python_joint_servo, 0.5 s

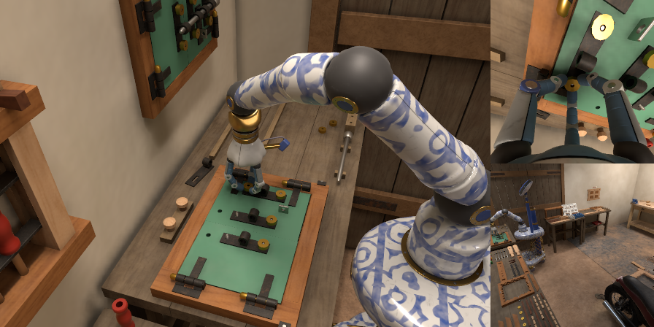R joints -26 41 -50 102 36 56 -123, 509 -88 852, -3 -1 -100, 10 99 -1, 19, tips 0 -17 146, 15 9 146, -15 9 146. Torso joints 463. Base. Camera 273 645 1557, 24 -73 -64, -95 -30 -1
arm.servo_j([-0.452, 0.709, -0.877, 1.785, 0.628, 0.983, -2.151])
arm.gripper.move(0.019)
arm.move_thumb(0.000, -0.017, 0.146)
arm.move_index(0.015, 0.009, 0.146)
arm.move_middle(-0.015, 0.009, 0.146)
torso.move(0.463)
base.move(0.000, 0.000, 0.000)

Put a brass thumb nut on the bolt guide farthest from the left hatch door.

arm.servo_j([-0.525, 0.791, -1.020, 1.786, 0.773, 1.056, -1.538])
arm.gripper.move(0.004)
arm.move_thumb(0.000, -0.008, 0.142)
arm.move_index(0.002, 0.002, 0.139)
arm.move_middle(-0.004, 0.003, 0.140)
